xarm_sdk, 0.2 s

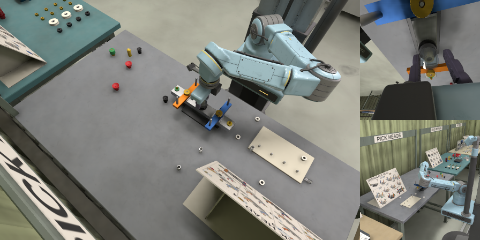R 503 -5 100, 0 -1 -100, 100 2 0, 43. Base. Camera 951 228 775, -40 -31 -86, -63 78 1
arm.set_servo_cartesian([503.3, -4.9, 100.0, -179.8, 0.7, 91.3])
arm.set_gripper_position(511)
base.move(0.0, 0.0, 0.0)

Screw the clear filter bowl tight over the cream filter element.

arm.set_servo_cartesian([500.4, -7.8, 100.0, -179.8, 0.7, 99.3])
